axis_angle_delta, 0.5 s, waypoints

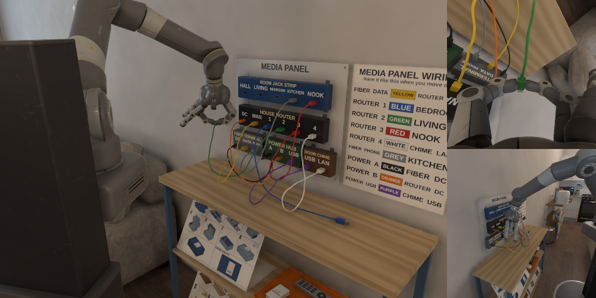R 702 -123 237, 34 9 -94, -15 99 4, 10, tips 0 -18 157, 30 126 155, 0 16 160, -30 126 156. Base. Camera -561 -465 582, 92 23 -33, 23 -97 -3

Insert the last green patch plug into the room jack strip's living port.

position: -1.1 -11.6 10.3; rotation: -0.04 0.00 -1.00 31.4; gripper: 0.0; thumb: 0.0 0.7 -0.4; index: 0.0 0.0 0.0; middle: 0.0 -1.0 -0.6; ring: 0.0 0.0 0.1
base: 0.0 0.0 0.0
